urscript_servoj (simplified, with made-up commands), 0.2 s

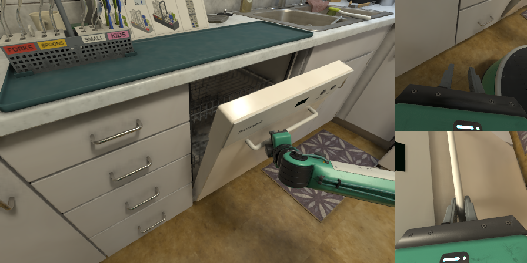R joints 60 63 -81 130 -4 -76 -14, 602 -302 661, 93 -17 -32, -35 -20 -91, 16. L joints 25 92 -130 123 -87 -60 -40, 129 432 410, 72 -20 -66, -26 -97 1, 31. Torso joints 309. Base. Head -3 41. Camera 136 -4 1108, 75 -4 -66, -6 -100 0
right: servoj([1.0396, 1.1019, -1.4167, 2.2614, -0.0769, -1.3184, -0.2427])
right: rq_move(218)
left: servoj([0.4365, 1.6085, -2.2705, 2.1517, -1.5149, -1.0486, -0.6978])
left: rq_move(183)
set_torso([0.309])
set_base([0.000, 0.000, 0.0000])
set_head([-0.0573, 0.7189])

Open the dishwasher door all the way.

right: servoj([0.9447, 1.2183, -1.4763, 2.3294, -0.2529, -1.2783, -0.1089])
right: rq_move(255)
left: servoj([0.4372, 1.6112, -2.2696, 2.1544, -1.5144, -1.0457, -0.6989])
set_base([0.000, 0.000, -0.0004])
